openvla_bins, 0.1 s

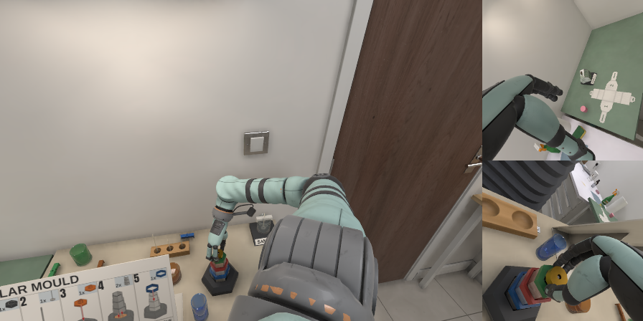R -70 288 732, 0 83 55, -48 49 -73, 23, tips 13 22 104, 20 57 105, 6 58 105. L -472 378 -228, 0 83 55, 92 22 -32, 81, tips 13 10 103, 18 -89 104, 3 -90 105. Base. Head -67 33. Camera 787, 0 -83 -55

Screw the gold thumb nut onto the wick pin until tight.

128 128 129 128 145 140 27 128 128 128 128 128 128 128 128 128 128 128 128 128 128 128 255 128 128 128 128 128 128 128 128 128 128 128 128 128 128
